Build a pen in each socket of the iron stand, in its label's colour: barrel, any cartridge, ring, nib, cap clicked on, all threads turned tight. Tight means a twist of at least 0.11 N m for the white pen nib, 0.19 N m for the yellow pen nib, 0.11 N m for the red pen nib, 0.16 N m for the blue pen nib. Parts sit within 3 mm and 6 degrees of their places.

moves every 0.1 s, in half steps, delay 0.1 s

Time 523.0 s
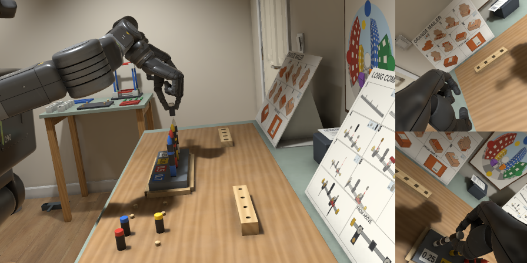C514 R478546523501600500600499500005t515531624i517556626m507545564r490542558l478541553e443510444 L465538603500600500400500500015t517474607i517432608m506457574r491460566l479461559e379526634

R497512497t501505499i500494499m500499501
R497512497m500499502r500500501l501499501
R497510497t501506499m500499503r500500502l501499502
R497508497i501494498
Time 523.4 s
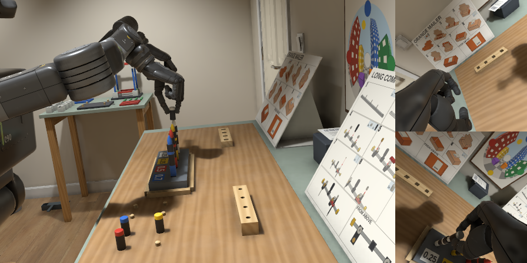C514 R478549523500600500600500500005t516531624i516557627m507544565r490542558l478541553e443512444 L465538603500600500400500500015t517474607i517432608m506457574r491460566l479461559e379526634

R498508499
R500510497
R500510497
R497510497
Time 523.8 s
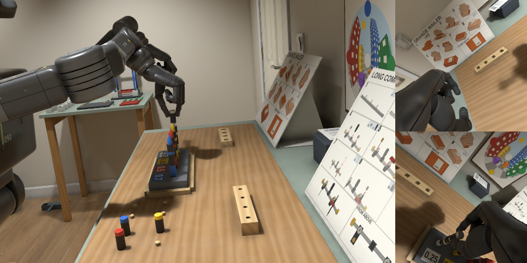C514 R478551523501600500600499500005t516531625i516557627m507544567r490542560l479540554e444513444 L465538603500600500400500500015t517474607i517432608m506457574r491460566l479461559e379526634

R497508497
hold
hold
hold
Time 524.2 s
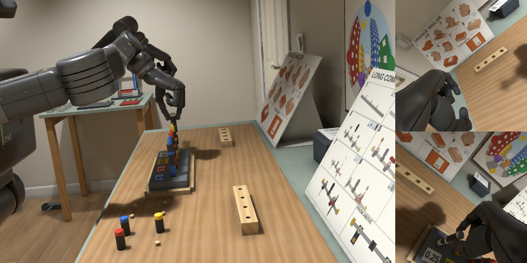C514 R478553523500600500600500500005t516531624i516557627m507544567r490542560l479540554e444514443 L465538603500600500400500500015t517474607i517432608m506457574r491460566l479461559e379526634

Rt500503499i501497499
Rt499500500i500499500
Rt500499500i500501500
Rt500498500i499501500
Rt501498500i500502500
Rt501497500i500503500
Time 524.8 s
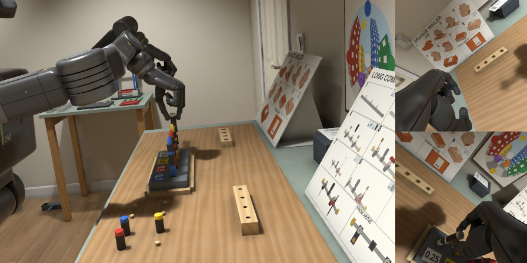C514 R478553523500600500600500500007t515529625i516559627m507544567r490542560l479540554e444514443 L465538603500600500400500500015t517474607i517432608m506457574r491460566l479461559e379526634

Rt500494500i499510499m500500502r500500502l500500502
Rt499496500i499508499m500501503
Rt499499500m500501504r500500502
Rt500503500m500500502r500500502l500500502
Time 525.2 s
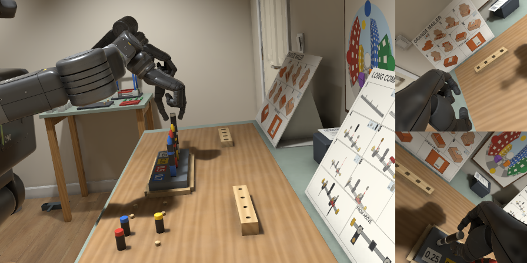C514 R478553523500600500600500500016t516524625i515566626m507544569r490542561l478540556e444514443 L465538603500600500400500500015t517474607i517432608m506457574r491460566l479461559e379526634

R497486488t500503500i500500499m499500502r500500502
R496466466i500499500m499500502r500500502
R494460437l500500501e493476445
R493474410r500499501
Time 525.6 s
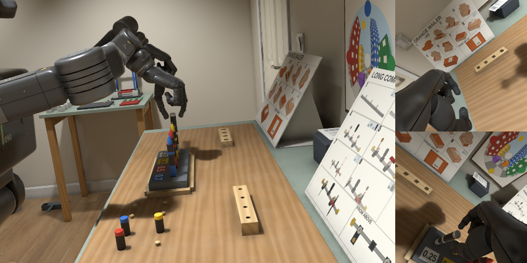C514 R478550520501600500600499500014t515527625i515567625m506544572r490542564l478540558e444513441 L465538603500600500400500500015t517474607i517432608m506457574r491460566l479461559e379526634

R493492394m500499501r500499501
R492502388l501499501
R492508386m500500501r500499501
R492508388e465510400
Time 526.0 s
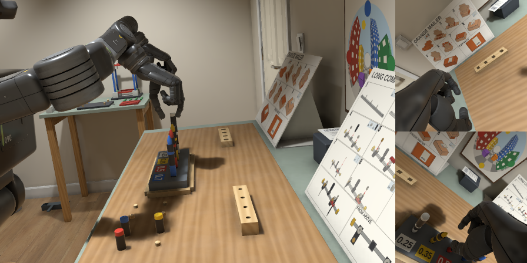C514 R477548500501600500600499500013t515527625i515567626m506543574r490541565l478540559e441513422 L465538603500600500400500500015t517474607i517432608m506457574r491460566l479461559e379527634

R492508391
R492508388
R492510388
R492508386
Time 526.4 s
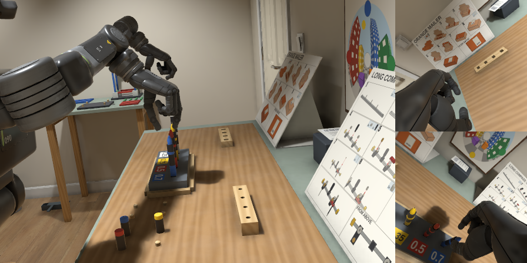C514 R476550478501600500600499500014t515527625i515567626m506544574r490540566l479539559e433516401 L464538603500600500400500500015t517474607i517432608m506457574r491460566l479461559e379527635

R492508388
R492510388e424518419
R492510388e419516425
R492508388e417514434
